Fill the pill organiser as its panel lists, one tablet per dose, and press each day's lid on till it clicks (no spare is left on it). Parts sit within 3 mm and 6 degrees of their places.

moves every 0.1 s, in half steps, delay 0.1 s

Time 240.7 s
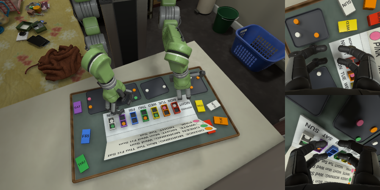C561 R484654324527595484551500586025t518480631i518520631m482520630r482480630e446633399 L557654344531595497492500400025t518520631i518479631m482480630r482520630e535612423

R548510583503456503500 L588508583503506503500e511524560
R544516575501460503500 L582514576501504503500e505524553
R537522566501466503500e496500533 L572520568502504501500e501522543
R525528546502476501500e497494518 L553528550502504501500e499524530
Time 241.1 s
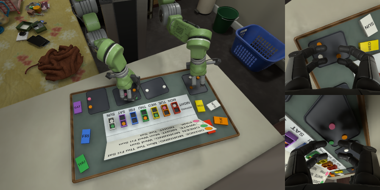C561 R494656341528596493521501598025t518480631i518520631m482520630r482480630e445633406 L576656360528596496488500401025t518520631i518479631m482480630r482520630e536617435

R515534527502486501500e496498509 L534534534e497528518
R506530513500492500500 L517532517
R500518504 L506522507
R497508501 L499510502
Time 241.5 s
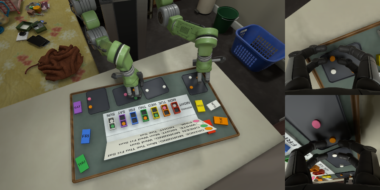C561 R497663347527596497511500599025t518480631i518520631m482520630r482480630e444634409 L582663366527596496486500401025t518520631i518479631m482480630r482520630e536622438

L499502502
hold
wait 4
R497500501 L497498501
hold
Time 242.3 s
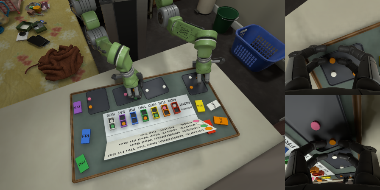C561 R497664346527596497512500599025t518480631i518520631m482520630r482480630e444634410 L582664366528596497487500401025t518520631i518479631m482480630r482520630e536622438

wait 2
Rt500505500i500495500m500495500r500505500 L497498501t500495499i500506499m500505500r500495500
R497498501 L496498500t500495499
R497500501t500505500i500495500r500505500 L497502501t500496500
R497504501t500503500i500495500m500495500r500505500 L499504502t500497500i500505500m500505500r500495500
